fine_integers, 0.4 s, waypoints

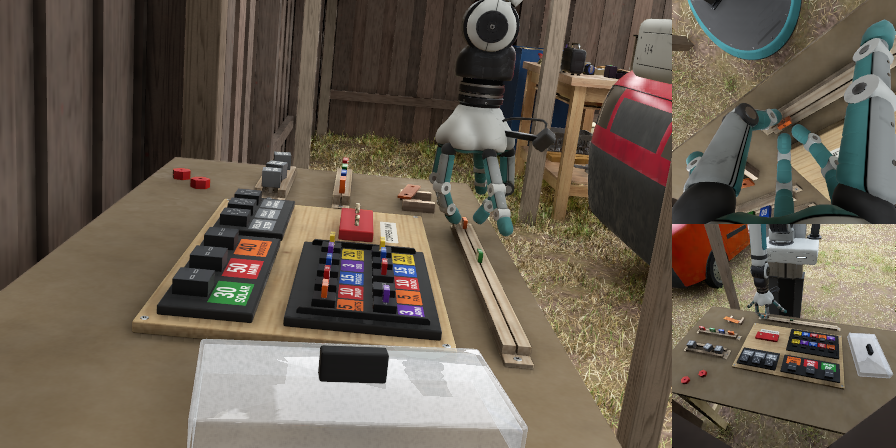R 386 -33 895, 0 0 -100, 100 -4 0, 21, tips 0 -18 147, 109 -36 133, 11 15 147, -11 15 146, -111 -36 131. Base. Camera 592 1028 1153, -3 -96 -26, -100 0 8
38613,-3330,89548,-22597,-21791,34,2087,0,-1844,14660,10857,-3557,13305,1063,1504,14674,-1051,1515,14618,-11133,-3621,13062,0,0,0

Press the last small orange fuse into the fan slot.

38564,-3268,89079,-22623,-21799,36,2112,0,-1866,14635,11261,-3651,12903,1025,1549,14683,-1139,1564,14681,-11267,-3681,13003,-3,2,-1
